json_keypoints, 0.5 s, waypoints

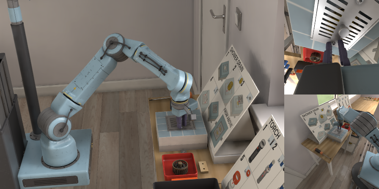R 571 -93 90, 0 0 -100, 82 58 0, 15. Base. Camera 403 -1583 1078, 1 87 -49, 100 -5 -5
{"arm": {"points": [570.4, -93.4, 209.9, 556.4, -103.6, 89.8, 585.2, -83.1, 89.9]}, "base": [0.0, 0.0, 0.000]}

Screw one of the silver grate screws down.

{"arm": {"points": [575.5, -98.4, 209.6, 574.8, -117.0, 89.5, 576.4, -79.2, 89.7]}}
